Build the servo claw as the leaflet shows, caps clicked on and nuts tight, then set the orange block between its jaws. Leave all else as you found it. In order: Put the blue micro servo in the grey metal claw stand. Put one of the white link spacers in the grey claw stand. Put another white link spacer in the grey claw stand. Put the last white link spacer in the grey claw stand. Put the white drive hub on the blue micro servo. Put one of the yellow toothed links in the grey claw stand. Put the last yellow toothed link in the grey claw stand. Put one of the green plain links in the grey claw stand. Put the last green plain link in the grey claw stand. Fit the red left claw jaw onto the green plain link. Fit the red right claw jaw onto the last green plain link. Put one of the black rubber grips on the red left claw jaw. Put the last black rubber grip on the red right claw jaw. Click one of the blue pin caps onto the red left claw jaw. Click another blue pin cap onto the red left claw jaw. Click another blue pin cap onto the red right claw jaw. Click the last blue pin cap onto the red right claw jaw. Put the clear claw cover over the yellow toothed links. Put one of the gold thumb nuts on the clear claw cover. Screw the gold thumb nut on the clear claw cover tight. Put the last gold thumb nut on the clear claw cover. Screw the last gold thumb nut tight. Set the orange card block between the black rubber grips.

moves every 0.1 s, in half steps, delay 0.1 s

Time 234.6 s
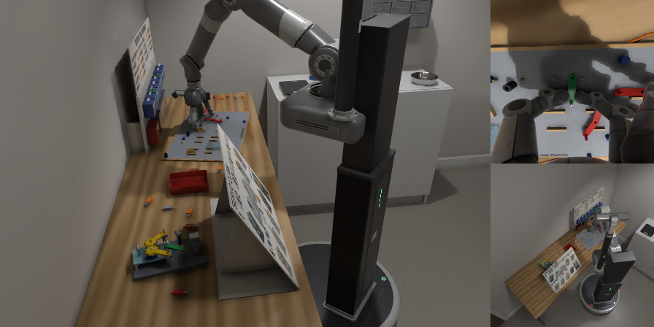C529 R440679661500600499519501598006t500484659i530624657m500513662r470621660e491538615

R500500500t500501498i500496504m500495496r500501499
R500496500i500494505r500499500
R500488500t500505497i500493506m500494497r500499501
R500478500i500494505m500494498r500498501
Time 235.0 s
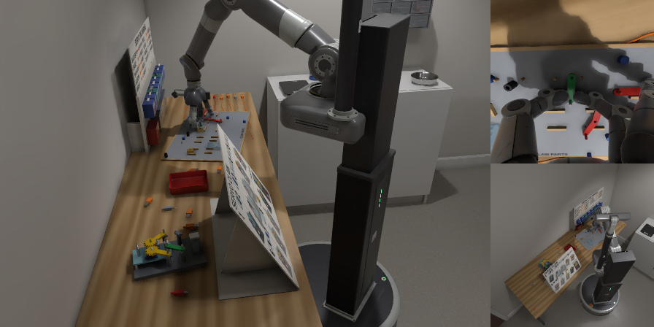C529 R440678661500600499519501598006t500483658i530620661m500512660r470618663e491538615

R500472500t500506497i500492506m500493497r500499501
R500470500
R500474500t500506497i500495504m500491495r500494504
R500486500t500507497i500495503m500490495r500496503
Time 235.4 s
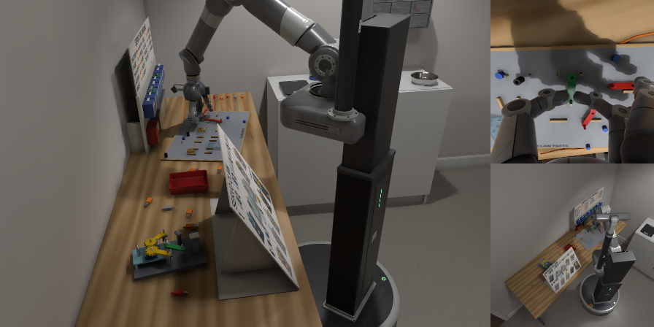C529 R440672661500600499519501598005t500483658i530612667m500512661r470615665e493534614

Rt500507496m500489494r500496503
R500500500t500508496m500488494r500494504
Rt500508495i500494503m500488493r500495503
R501496499i500492504
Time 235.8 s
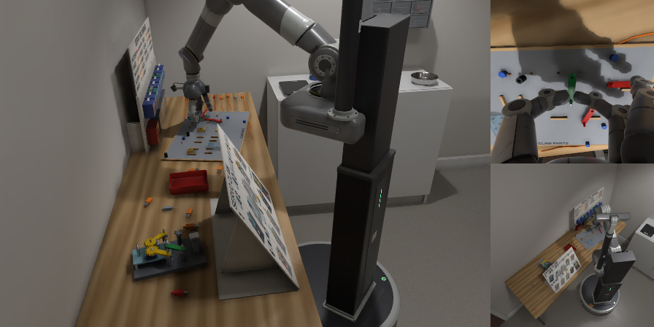C529 R440671661500600499519501598005t500483658i530607670m500512661r470609669e493534613

R502486490500498500500i500492505r500496502
R500476476500496500500i500492504r500494503
R501478448500492500500r500493504
R502486422500488500500i500497501r500494503
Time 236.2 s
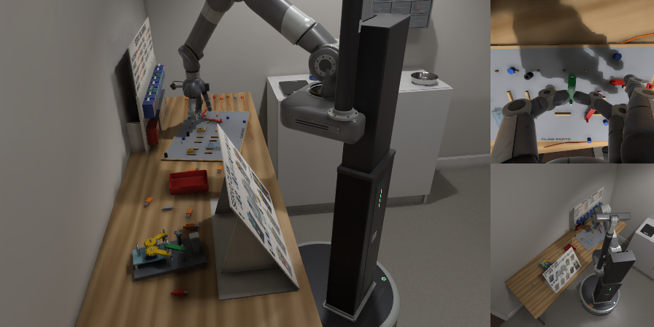C529 R440667655500600499516501599005t500483658i530596676m500512661r470602673e495529610

R501492404501486499500i500498501r500494503
R501492395501484499500
R503494391500482500500
R503494391500482500500r500497501
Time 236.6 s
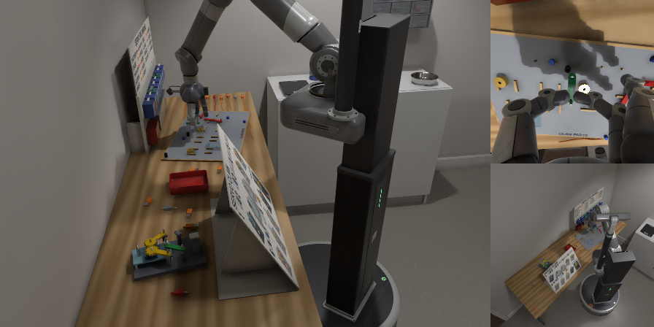C529 R441666635500600500505500600005t500483658i530595676m500512661r470597675e496524601

R502494390499484499500
R502494390499484499500
R503494391499482499500
R502494392500482500500
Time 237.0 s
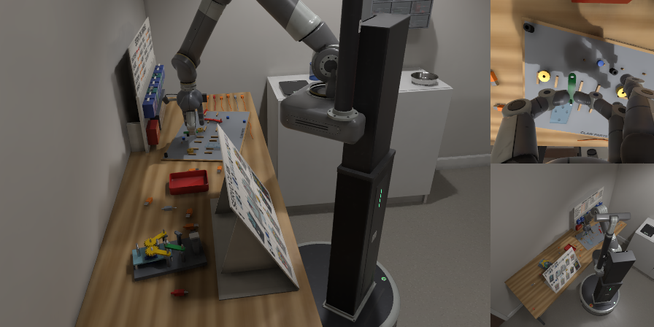C529 R441664611500600500492500600005t500483658i530595677m500512661r470594676e498518589

R502494392500484500500
R502496390499484499500
R502496390499482499500
R503494391500482500500
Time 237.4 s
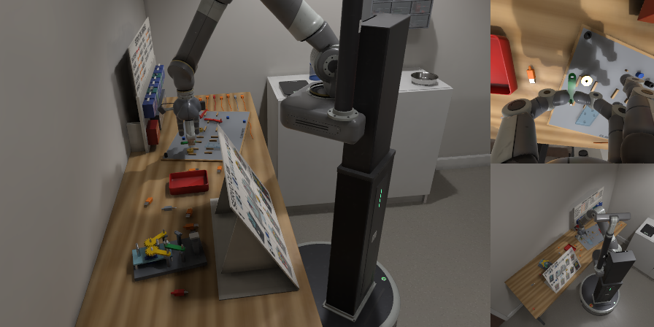C529 R442663587500600500479500598005t500483658i530595677m500512661r470594676e500515577

R503494391500484500500e509494456
R503494391500484500500
R502494392499482501500
R500494391497482500500
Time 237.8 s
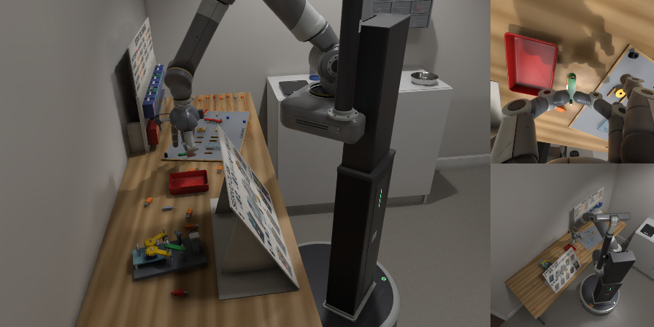C529 R443662559500600500465500594005t500483658i530595677m500512661r470594676e503514564

R502494390499482499500
R503496391500484500500
R503496391500484500500
R503494391500482500500
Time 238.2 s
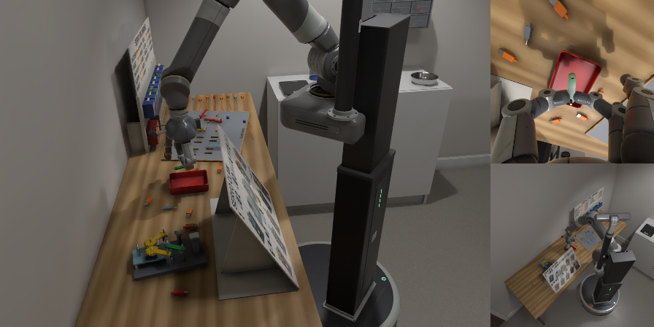C529 R443661538500600500454500589005t500483658i530595677m500512661r470594676e503515556

R502494392499482501500
R503494391499484501500
R503494391500484500500
R502494390500484500500
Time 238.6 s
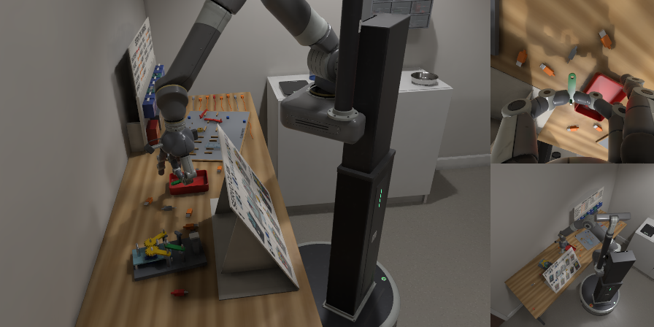C529 R444660514500600500443500582005t500483658i530595677m500512661r470594676e505518545

R500494391499482501500
R503494391499482501500
R503494391500482500500
R502494392500484500500
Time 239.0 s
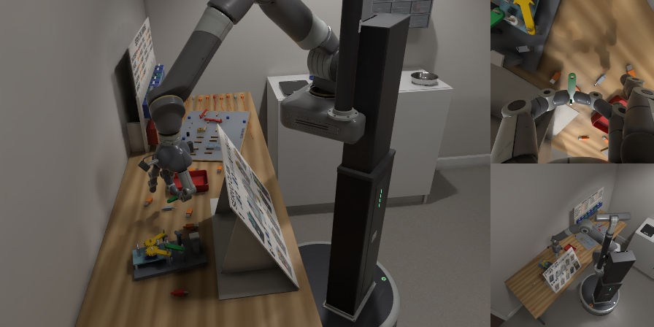C529 R444658489500600500432500574005t500483658i530595677m500512661r470594676e505523534

R501496395499484501500
R504496401499484501500
R503506421499488501500
R502518443499492501500
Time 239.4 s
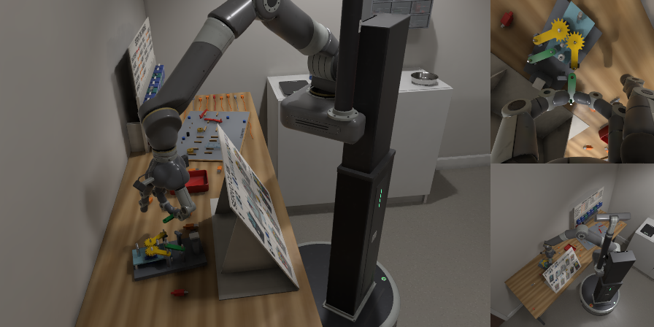C529 R445658467500600500424500565005t500483658i530595677m500512661r470594676e505532523

R500522470
R499520490499498501500
R500514500
R501508501
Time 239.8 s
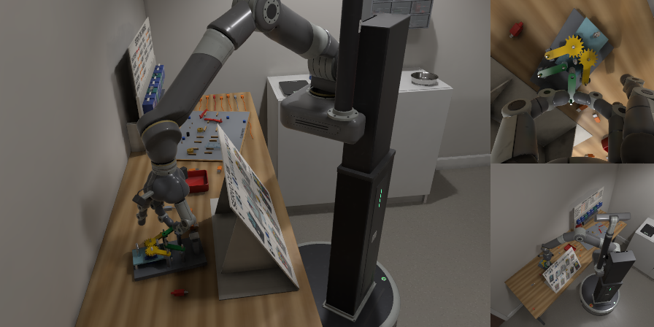C529 R445662461499600500422499563005t500483658i530595677m500512661r470594676e504538519

R499504501
hold
hold
R501500501
hold
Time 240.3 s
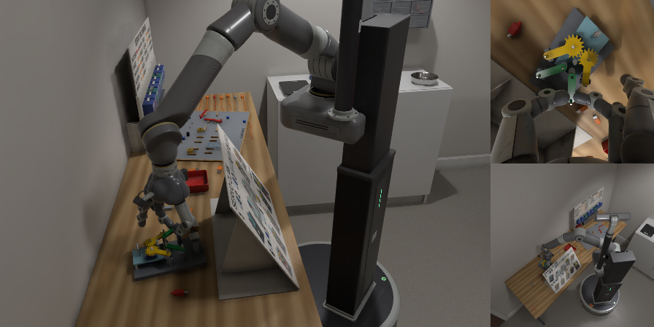C529 R445663461499600500422499563005t500483658i530595677m500512661r470594676e504538518

hold
hold
R500500500506500495500
R500500500509500492500
R499504499506500495500
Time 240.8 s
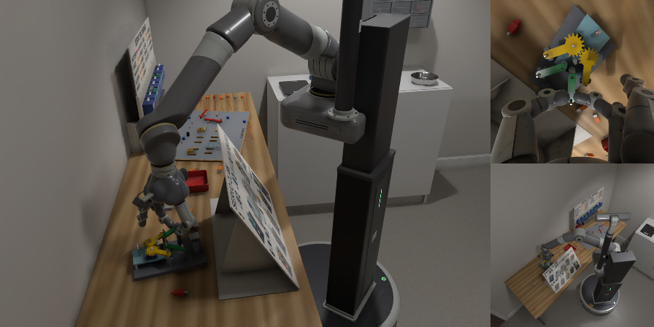C529 R445663461502600503422500563005t500483658i530595677m500512661r470594676e503541517

R500506500
R501506501
R501506501
R501506501
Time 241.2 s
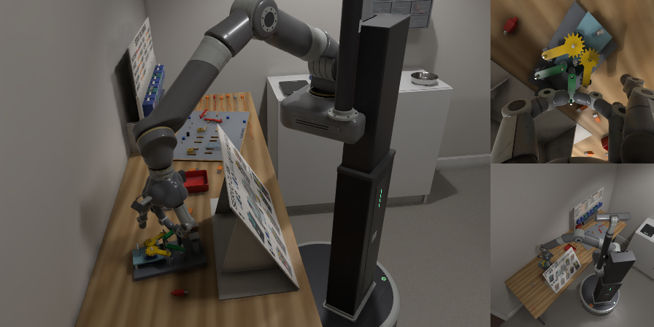C529 R445664461503600504422500563005t500483658i530595677m500512661r470594676e502542517

R501506501
hold
hold
Rt500509494m500488494
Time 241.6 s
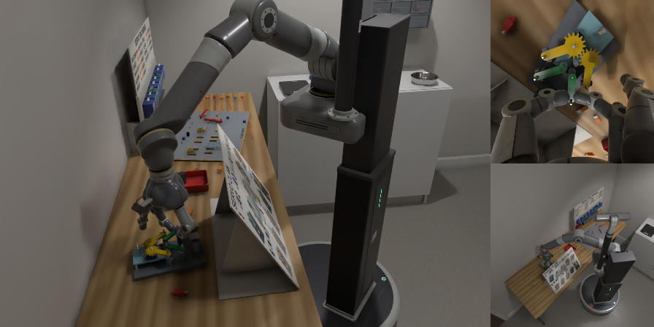C529 R445665461503600504422500563005t500483658i530595677m500512661r470594676e502543516

hold
hold
R500502500499500501500
R501506501
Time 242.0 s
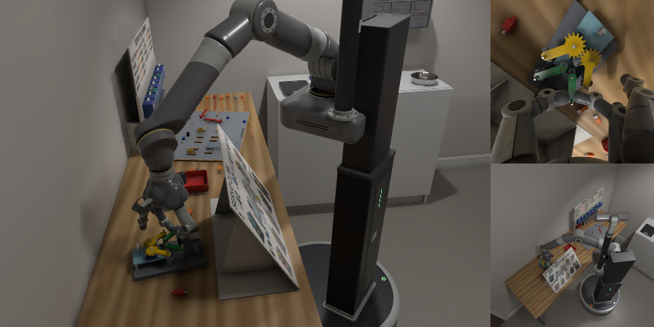C529 R445666461503600504422500563005t500484658i530595677m500512661r470594676e502543516

R501506501497500503500
R501506501497500503500
R501506501497500503500
R501506501497500503500
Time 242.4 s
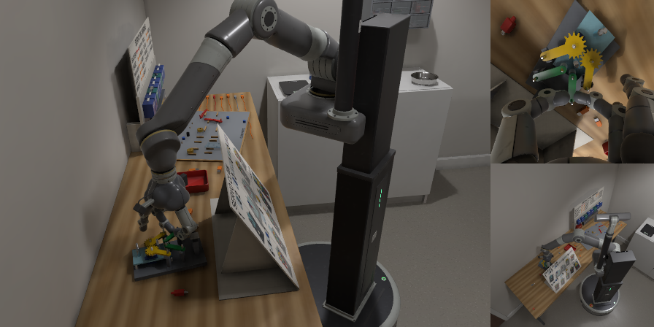C529 R445667461501600502422499562005t500484658i530595677m500512661r470594676e502542517

hold
hold
Rt500506496m500491495
Rt500502499m500497499
Rt500499500m500501500
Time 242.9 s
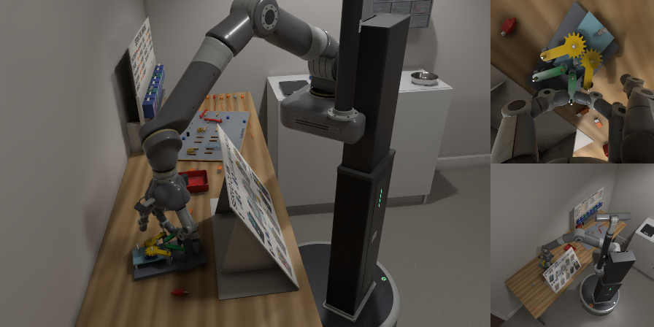C529 R445667461500600501422499563005t500484658i530595677m500512661r470594676e503541517

Rt500498500m500502500
Rt500496500m500504500
Rt500495500m500505501
Rm500505501
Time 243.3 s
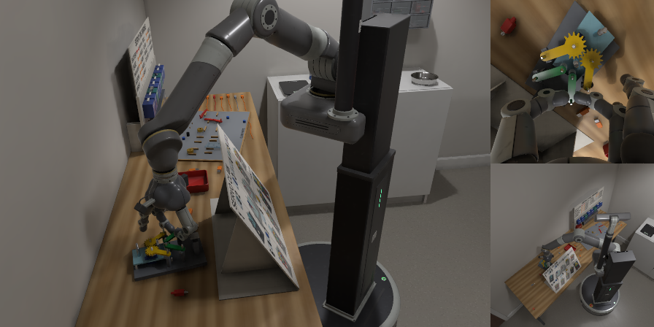C529 R445667461500600501422499563007t500483657i530595677m500513660r470594676e503541517

Rt500496501m500505502
R500500500t500496501m500505502
R499486501t500499501
R498468504500498500500t500502500i500530480m500501501r500530481
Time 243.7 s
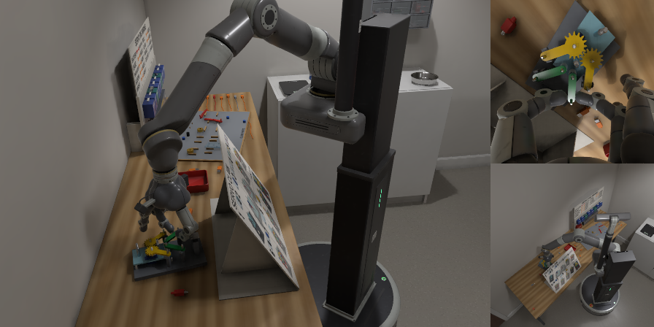C529 R445667461500600501422499563016t500478658i530595677m500517660r470594676e503540517

R499452520500490500500t500504499i500529482m500495498r500529482
R501448540500480500500t500506497i500517489m500490495r500516489
R500468571499464499500t500501500i500508493m500498499r500508493
R497492598499450499500t500503499i500501500m500496498r500501499
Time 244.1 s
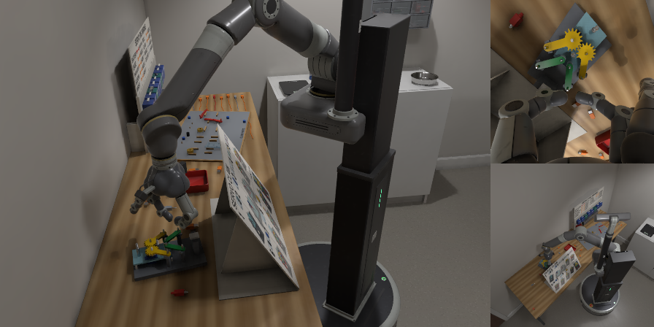C529 R445657467499600501415499553007t500482656i530620661m500512658r470619662e504531525

R495504610500444500500t500500501i500505496m500504502r500505496
R498504610500444500500
R500502609501444499500t500500501m500503502r500502498
R500502609501444499500
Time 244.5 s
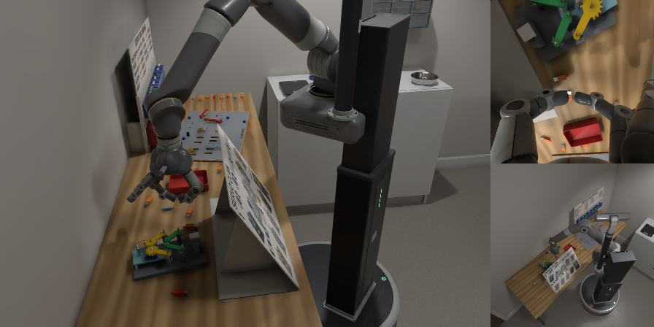C529 R444658488499600500402499518009t500482657i530624657m500514659r470624658e502524537

R498504610501444499500
R497504609501446499500
R498506608501450499500
R498506608500454497500
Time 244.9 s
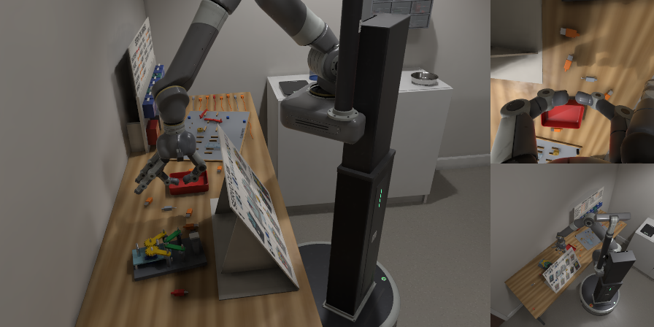C529 R444659513499600500403499475010t500482658i530625657m500515660r470624657e500519553

R498504610501458499500
R498504610500462500500
R498504608500466500500
R498506608501470499500
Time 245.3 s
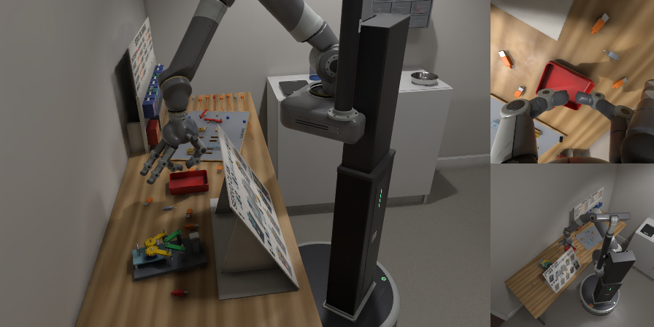C529 R443660540499600500419499441010t500482658i530625657m500515660r470624657e500515573

R498506608501474499500
R497504609501476499500
R498504610501478499500
R500506609501480499500
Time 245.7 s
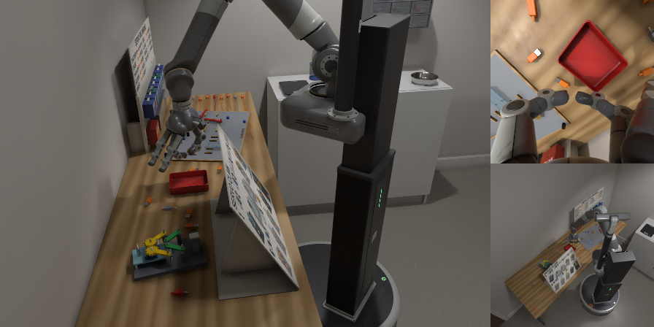C529 R443661561500600500431500427010t500482658i530625657m500515660r470624657e501515583

R498506608501484499500
R498506608500486500500
R498506610500486500500
R500506609503486500500
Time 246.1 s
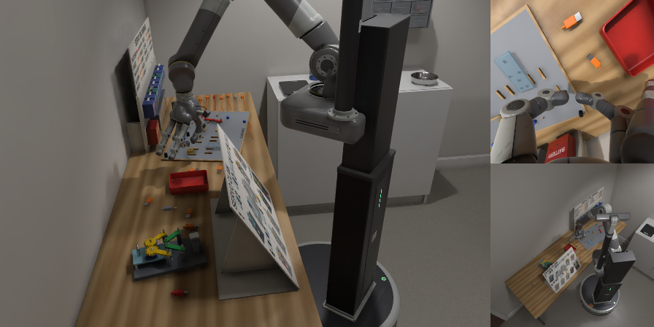C529 R442662585500600500442500418010t500482658i530625657m500515660r470624657e503516597

R498506608503488500500
R498504608501490499500
R500504609501492499500
R500506609500492500500
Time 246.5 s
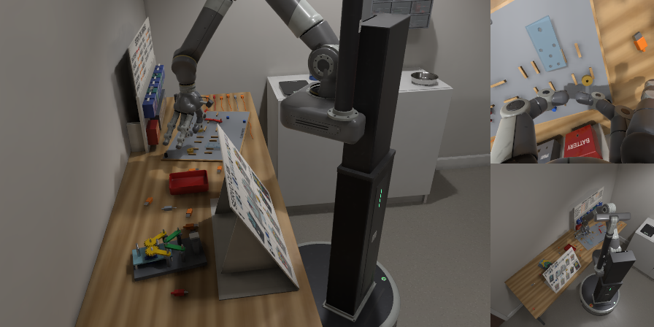C529 R442664612501600501451501413010t500482658i530625657m500515660r470624657e506520613

R498506608501492501500
R498506608503494500500
R498506608503496500500
R498506608501496499500
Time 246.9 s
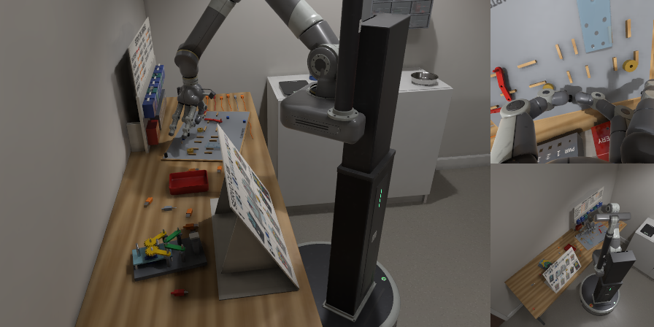C529 R442665633501600501456502410010t500482658i530625657m500515660r470624657e508523621

R498506608500496500500
R498506608501496501500
R500506606
R499504599
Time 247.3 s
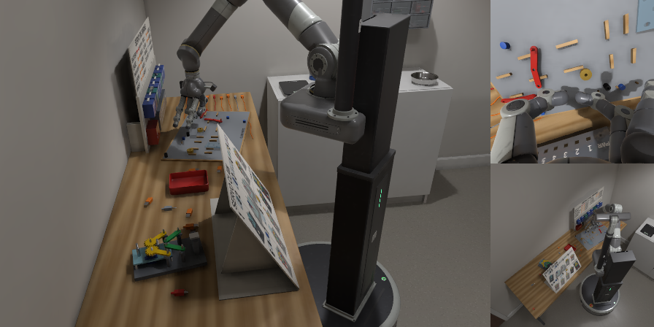C529 R441666657501600502459502409010t500482658i530625657m500515660r470624657e510531632

R498504583503500500500
R500504565
R500502544
R499502525
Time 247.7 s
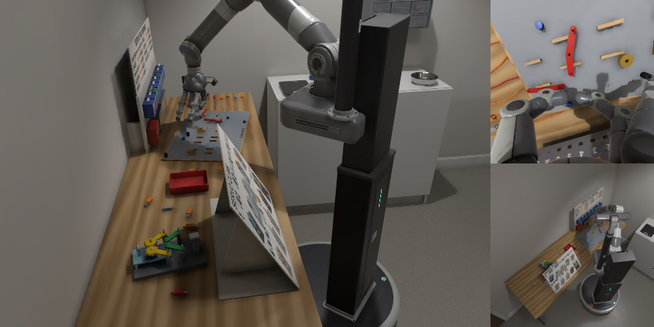C529 R441667676501600502459503409010t500482658i530625657m500515660r470624657e511538640

R498500515
R500500508
R501500504
hold
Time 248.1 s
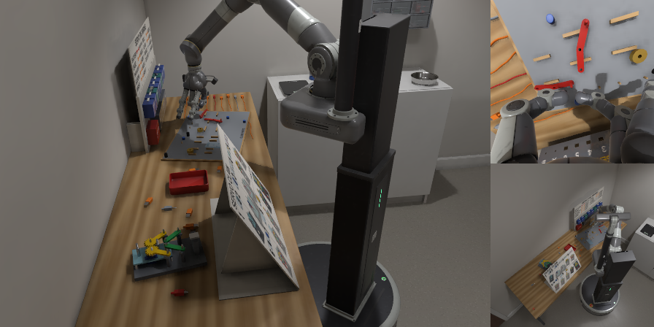C529 R441667680501600503459503409010t500482658i530625657m500515660r470624657e511540641

hold
hold
hold
R499512501500496500500
R496524501500494500500
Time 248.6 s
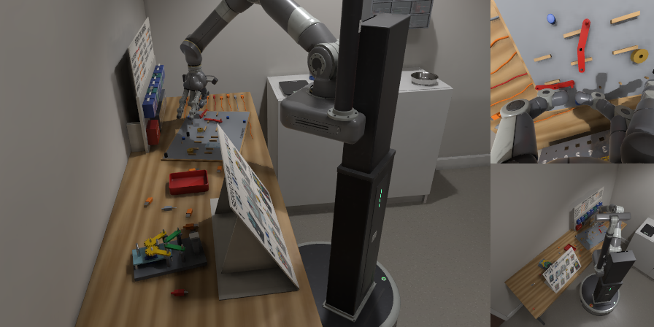C529 R441668680501600503460503409010t500482658i530625657m500515660r470624657e511540641

R496532501500494500500
R499532501
R500526500500498500500
R500516500
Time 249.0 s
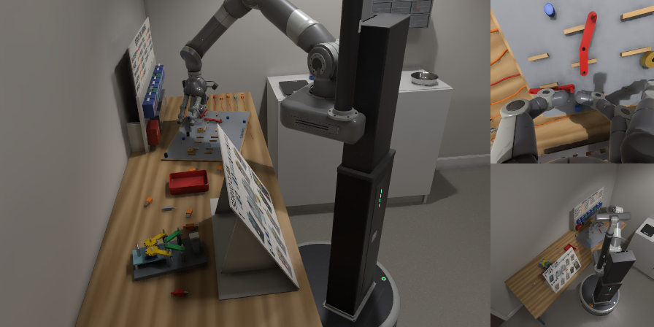C529 R440675681501600503463503407010t500482658i530625657m500515660r470624657e509544643

R500508500
hold
R500500500
Rt500505500m500495500
hold
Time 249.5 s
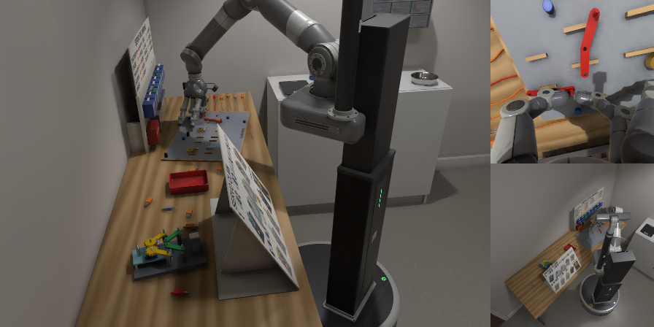C529 R440676681501600503463503407008t500483658i530625657m500515660r470624657e508546643

Rt500505500m500495500
Rt500504500m500495500
Rt500504500m500496500
Rt500499500m500499499
Rt500501498i500498502m500495496r500498502
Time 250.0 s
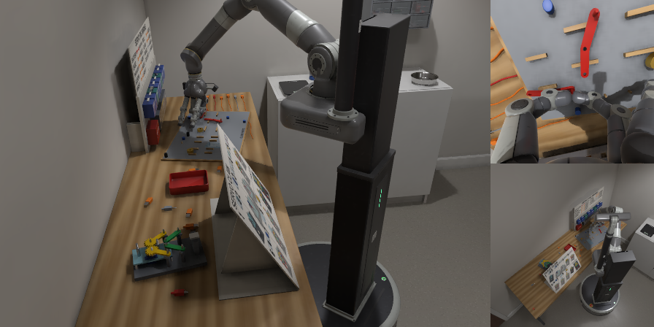C529 R440676681501600503463503407000t500488658i530625657m500510661r470624657e508546643

Rt500504496i500494505m500491494r500493506
Rt500506496i500493506m500489494r500493506
Ri500493506r500492506
R500496500t500507496i500492506r500492506
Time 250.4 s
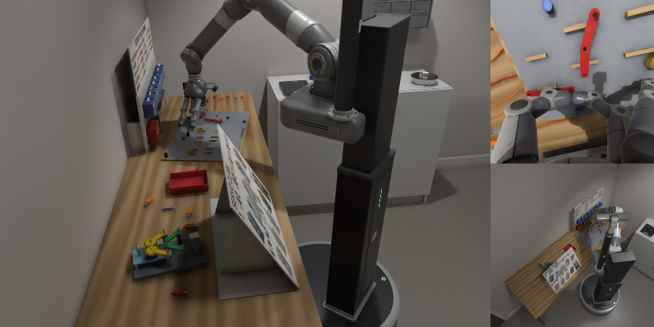C529 R440676681501600503463503407000t500487658i530619662m500509660r470619662e508546643

R500492500i500492506r500492506
R500486500i500492506r500492505
R500484500i500492505r500492505
R500484500i500494504r500492505
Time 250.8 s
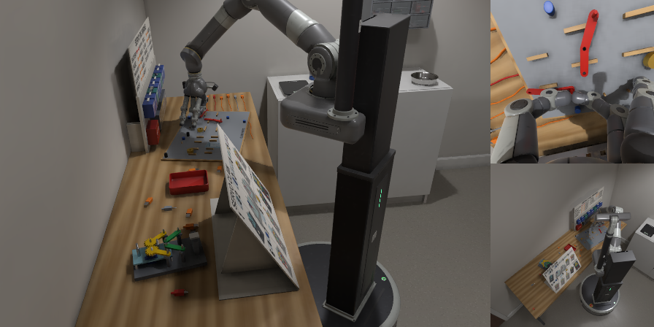C529 R440674681501600503463503407000t500487658i530610669m500509660r470609669e509544643

R500488500i500498501r500492505
R500492500i500497502r500492504
hold
hold
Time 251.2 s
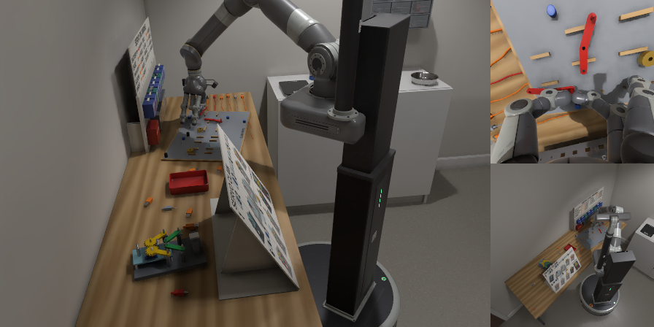C529 R440672681501600503463503407000t500487658i530606671m500509660r470600674e509543642

Ri500499500r500496501
hold
hold
R497498494501500507500i500497501
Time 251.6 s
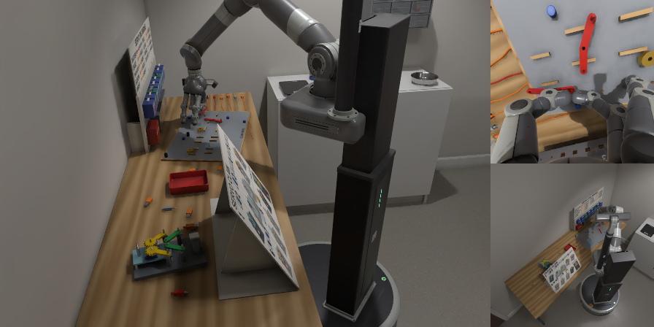C529 R440672681501600503463503407000t500487658i530603673m500509660r470594676e509543642

R493498487502498517500i500496502
R491496478503496530500i500495502
R487496474504496537500i500495502
R487498474503496538500
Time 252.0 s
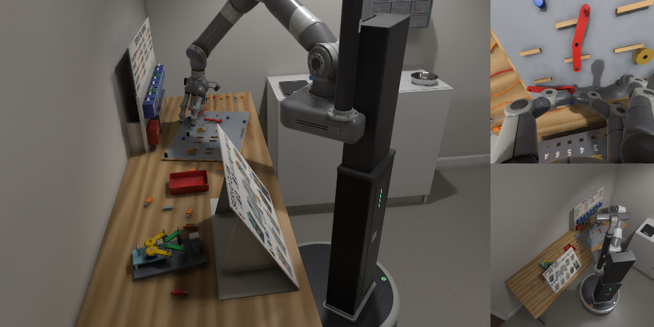C529 R438671677485599505465499406000t500487658i530598675m500509660r470594676e514539643

R487500474503496535500i500497501
R491510481500498524500
R496518490499500514500
R497520497
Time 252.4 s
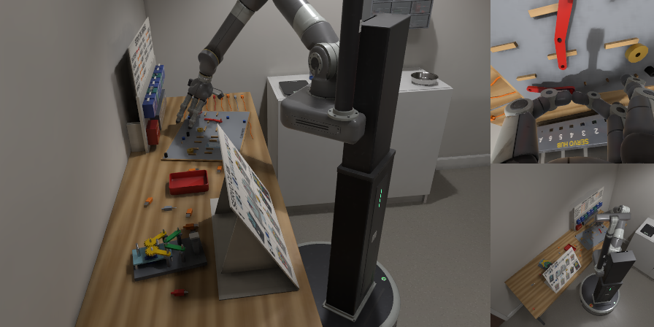C529 R435673673464593506467493406000t500487658i530595676m500509660r470594676e523536646

R500514500t500506497m500492496
R500506500t500502499m500497499
Rt500499500m500501500
Rt500497500m500502500
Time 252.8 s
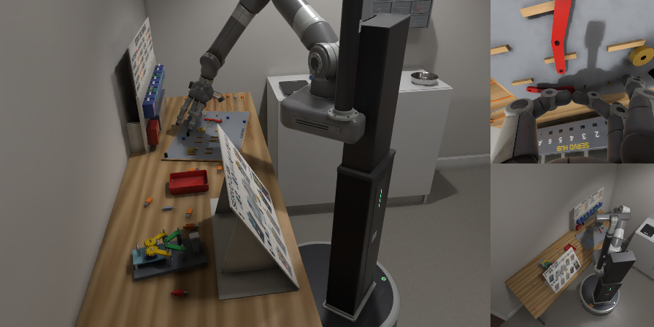C529 R435675673463593505467492406000t500487658i530595676m500509660r470594676e523537647

Rt500496500m500504500
Rt500495500m500505500
Rt500497500i500504498m500505500r500504498
hold
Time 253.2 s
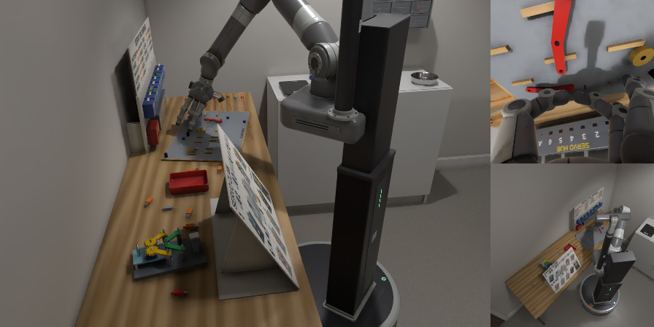C529 R435675673463593505467492406008t500482658i530596675m500514660r470595676e523537647

Ri500504498
Ri500503499
R500498500500498497500
R499492501499498487500i500500501
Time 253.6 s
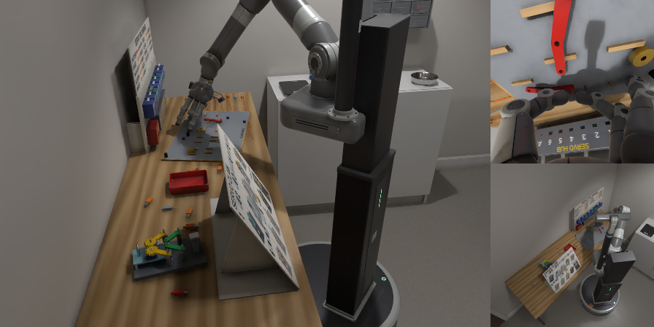C529 R435675673463593505467492406010t500482658i530600673m500515660r470597674e522537647

R496484501498500477500t500496500i500510494m500504500r500511495
R493474501494500464500i500516490r500515492
R494468503495500456500i500516489r500519488e428510455
R495474507493518463500i500514490r500515490e427514453
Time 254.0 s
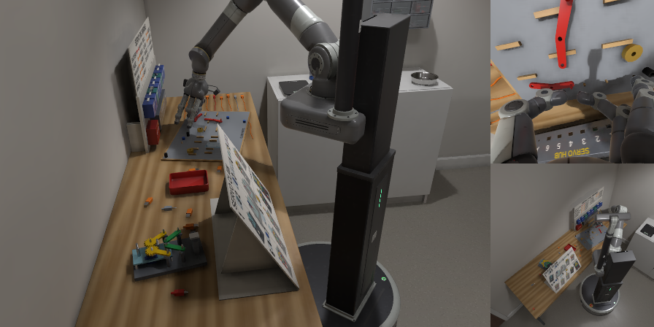C529 R435670673487599502467497406016t500479658i530614665m500519660r470612667e513538641

R495482510493544474500i500509493r500511491
R502492517496564484500i500506495r500507494
R503500521499572493500i500503497
R503504521500576497500r500503497
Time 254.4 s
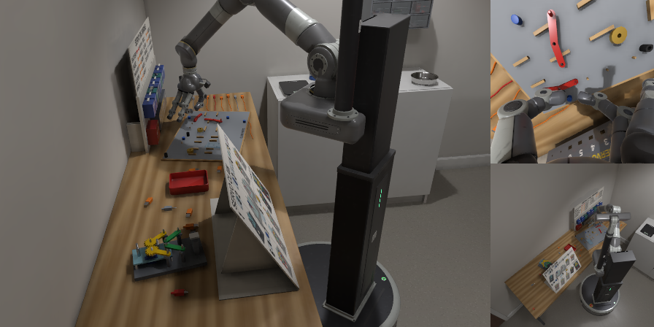C529 R435668676500600500435500424017t500478658i530623658m500519660r470620661e505541637

R502504523501576499500r500503497
R505504523500576500500r500503497
R505504523500574500500r500503497
R503504521500572500500r500503497
